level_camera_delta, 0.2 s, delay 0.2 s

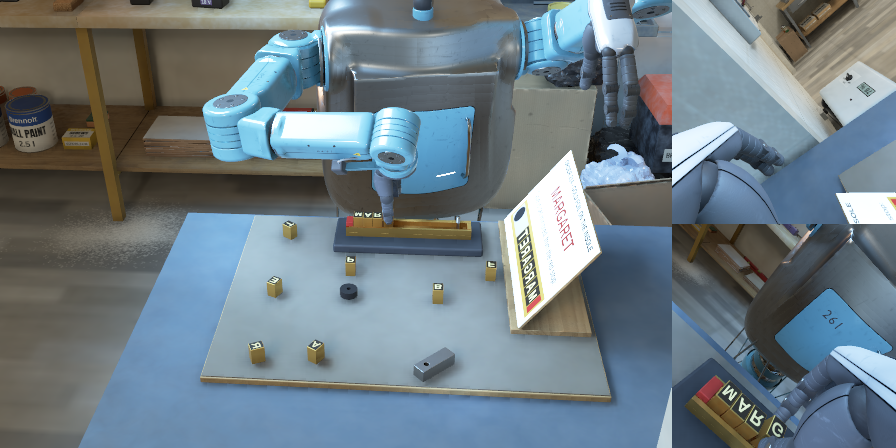R 70 745 1217, 1 100 2, 10 -2 100, 6, tips 15 32 124, 16 62 125, 7 44 63. L 339 468 1039, 0 100 0, -9 0 100, 96, tips 15 12 123, 21 -106 124, 4 -106 125. Camera 816, -1 53 85, 100 3 0

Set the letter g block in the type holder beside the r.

R497507500500500500501t500498500i500501500m500500501 L500500500
